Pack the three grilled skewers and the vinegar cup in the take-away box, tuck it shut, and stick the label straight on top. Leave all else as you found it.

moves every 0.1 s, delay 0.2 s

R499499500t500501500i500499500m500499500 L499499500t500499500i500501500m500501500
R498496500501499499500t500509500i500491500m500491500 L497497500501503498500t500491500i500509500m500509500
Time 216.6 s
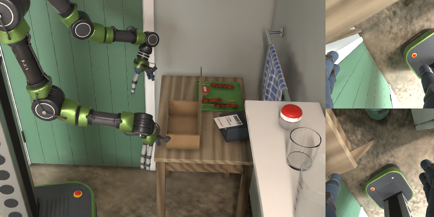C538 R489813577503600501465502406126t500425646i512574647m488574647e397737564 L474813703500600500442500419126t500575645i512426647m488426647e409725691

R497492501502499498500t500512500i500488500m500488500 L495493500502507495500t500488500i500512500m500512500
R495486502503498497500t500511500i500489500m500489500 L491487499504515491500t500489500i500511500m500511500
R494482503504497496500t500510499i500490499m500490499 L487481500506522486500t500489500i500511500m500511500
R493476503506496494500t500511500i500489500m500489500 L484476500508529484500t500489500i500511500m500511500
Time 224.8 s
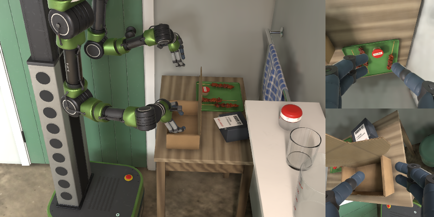C538 R518785595559572536496547412049t500466646i512533647m488533647e413768606 L524788716536593509522482596038t500528646i512473647m488473647e421767715

R499516500e501524499 L499516500e502525499
hold
hold
L499501501
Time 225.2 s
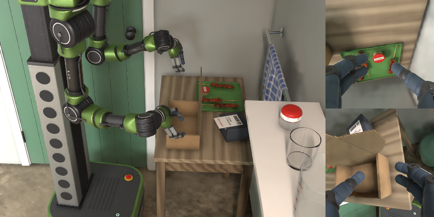C538 R518791595559572536496547412049t500466646i512533647m488533647e414776605 L524794716536593509522482596038t500528646i512473647m488473647e421775715

hold
hold
hold
L499501499t500499500i500501500m500501500
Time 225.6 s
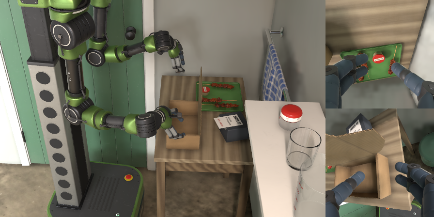C538 R518791595559572536496547412049t500466646i512533647m488533647e414776605 L524795716536593509522482596038t500528646i512473647m488473647e421775714

L501506495499500501500t500497499i500503499m500503499
L506513491499499503500t500493499i500505499m500505499
L517522485497498505500t500498500i500502500m500502500
L529529483496497507500t500501500
L542529485495495507500t500503501i500499501m500499501
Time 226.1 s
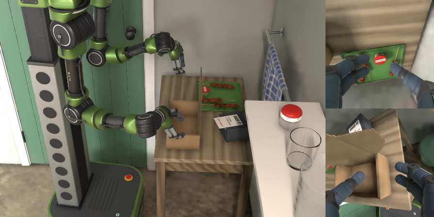C538 R518791595559572536496547412049t500466646i512533647m488533647e414776605 L526798714534594508521484596030t500523645i512476646m488476646e424775714

L552525490495493507500i500499500m500499500
R499500501 L558521493495492506500
L560519493495492506500
L560517489495492507500
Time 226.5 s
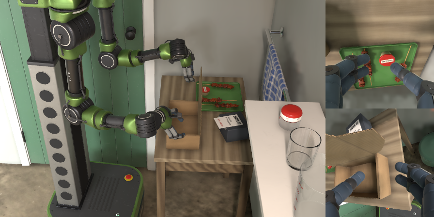C538 R518791595559572536496547412049t500466646i512533647m488533647e414776605 L541807709525597505516490598034t500526646i512475647m488475647e443776709

L559515483495491508500
L556513475495491509500
L553512469495491510500
L550511464495492511500
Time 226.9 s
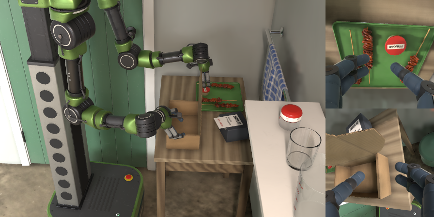C538 R518791595559572536496547412049t500466646i512533647m488533647e413776606 L560813704516599502506497600035t500527646i512475646m488475646e467772704

L546510463495493511500
L537507468496494509500
L527505476497495507500
L515502486
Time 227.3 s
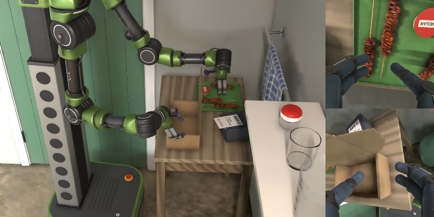C538 R518791595559572536496547412049t500466646i512533647m488533647e413776606 L576817692504600498498502600035t500527646i512475646m488475646e490759697

L507500493
hold
hold
L499500501500500500500
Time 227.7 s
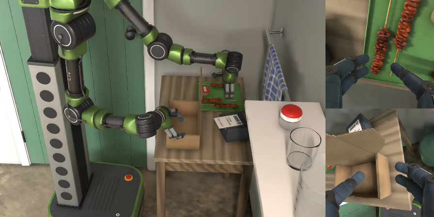C538 R518791595559572536496547412049t500466646i512533647m488533647e413776606 L580818689500600497495503600035t500527646i512475646m488475646e497754695

hold
hold
L499505500
L499512500
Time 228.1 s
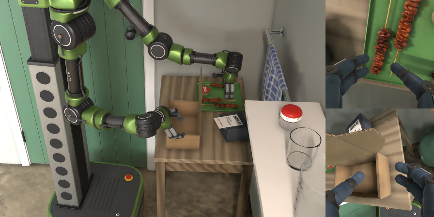C538 R518791595559572536496547412049t500466646i512533647m488533647e413776606 L580818689500600497495503600035t500527646i512475646m488475646e497753695

L499522500
L500527500
L500528500
L499524500
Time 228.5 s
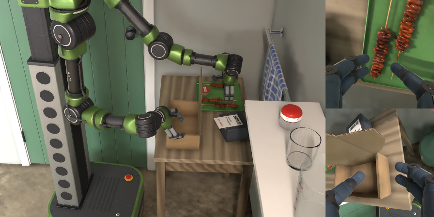C538 R518791595559572536496547412049t500466646i512533647m488533647e413776606 L580824689500600497495503600035t500527646i512475646m488475646e498752694

L498520501
L498516501
L499511501
hold
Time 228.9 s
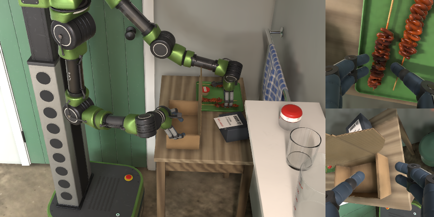C538 R518791595559572536496547412049t500466646i512533647m488533647e413776606 L580830689500600497495503600035t500527646i512475646m488475646e500751694

hold
hold
hold
Lt500491500i500508500m500508500
Lt500498499i500501500m500501500
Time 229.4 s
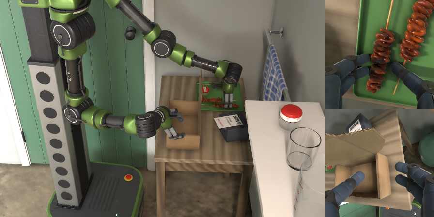C538 R518791595559572536496547412049t500466646i512533647m488533647e413776606 L580832689500600497495503600034t500526646i512475646m488475646e501750694

Lt500494498i500504499m500504499
Lt500494498i500504499m500504499
Li500505499m500505499
hold
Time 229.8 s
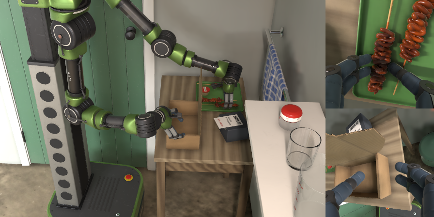C538 R518791595559572536496547412049t500466646i512533647m488533647e413776606 L580833689500600497495503600024t500520644i512480646m488479646e501750694

L498494501
L499486501
L499479500
L499475500
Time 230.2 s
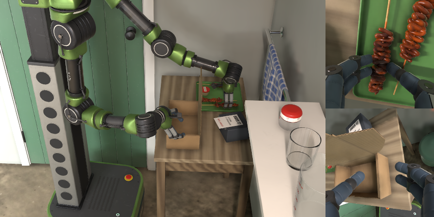C538 R518791595559572536496547412049t500466646i512533647m488533647e413776606 L580831689500600497495503600022t500519644i512481646m488480646e500750694

L499477500
hold
hold
hold
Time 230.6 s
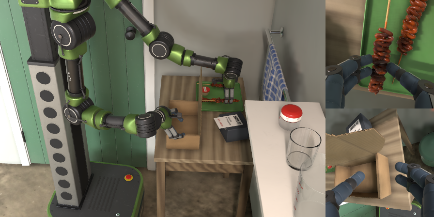C538 R518791595559572536496547412049t500466646i512533647m488533647e413776606 L580824689501600497495503600022t500519644i512481646m488480646e498752694

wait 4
L499498501
hold
hold
hold
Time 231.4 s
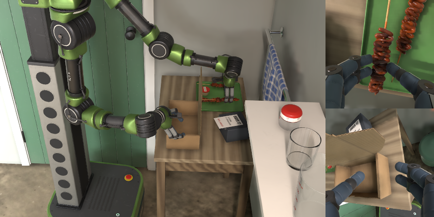C538 R518791595559572536496547412049t500466646i512533647m488533647e413776606 L580824689500600497495503600022t500519644i512481646m488480646e498752694

L492497506501502499500
L483494514502506497500
L469490525503510494500
L457486534504514492500
L448483538506517491500
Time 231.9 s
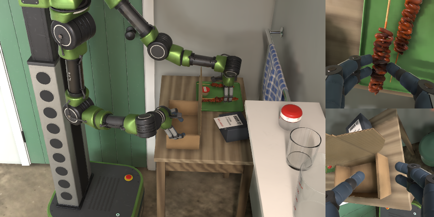C538 R518791595559572536496547412049t500466646i512533647m488533647e413776606 L577823691502600498499502600022t500519644i512481646m488480646e491759697

L444482537507520491500
L445483529508521492500
L448485520509522493500
L451488511509523495500
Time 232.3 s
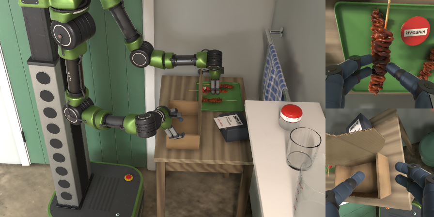C538 R518791595559572536496547412049t500466646i512533647m488533647e413776606 L562818703512599502518496598022t500519644i512481646m488480646e465772704

L454489506509523495500
L455490503509523496500
L456489502509523496500
L456490500508523496500
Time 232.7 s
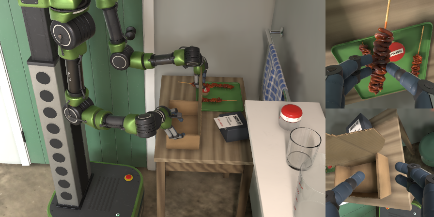C538 R518791595559572536496547412049t500466646i512533647m488533647e413776606 L548814707519598507538486591022t500519644i512481646m488480646e448776707

L458490496508523496500
L463490485508523497500
L469489472508523498500
L476489457508524500500
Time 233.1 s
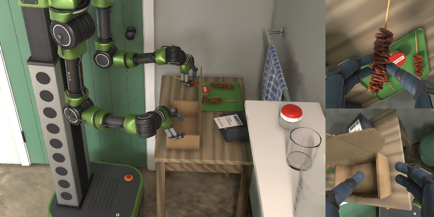C538 R518791595559572536496547412049t500466646i512533647m488533647e414776606 L533811707526596511562474574021t500519644i512481646m488480646e425776715

L480489446508524500500
L483490439508524501500
L486491435507523501500
L490493432504522501500
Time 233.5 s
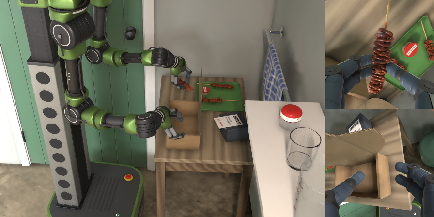C538 R518791595559572536496547412049t500466646i512533647m488533647e414776605 L526808696530595513577468556021t500519644i512481646m488480646e421775719

L493495430502521501500
L497497429500520500500
L499498428500519500500
L501499428499518500500
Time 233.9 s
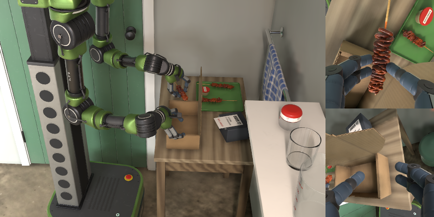C538 R518791595559572536496547412049t500466646i512533647m488533647e414776605 L522805671533594510589466530021t500519644i512481646m488480646e429776719

L501500429499518500500
L502506434498517500500
L504515442498516500500
L507530460
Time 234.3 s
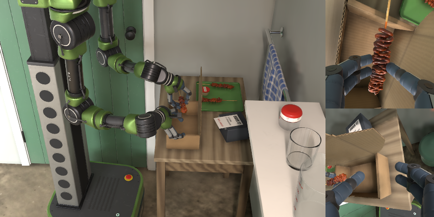C538 R518791595559572536496547412049t500466646i512533647m488533647e414776605 L523805648534594503593466511021t500519644i512481646m488480646e437776710

L509542478499506500500
L510548492
L509546498
L508539500
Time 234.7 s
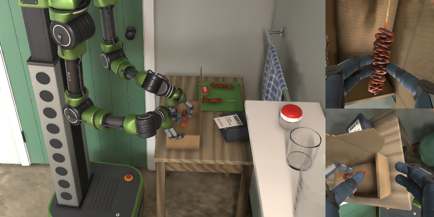C538 R518791595559572536496547412049t500466646i512533647m488533647e413776606 L525815635534594499594466500021t500519644i512481646m488480646e440776706

L506533501
L508523501
L509515501
L507507501
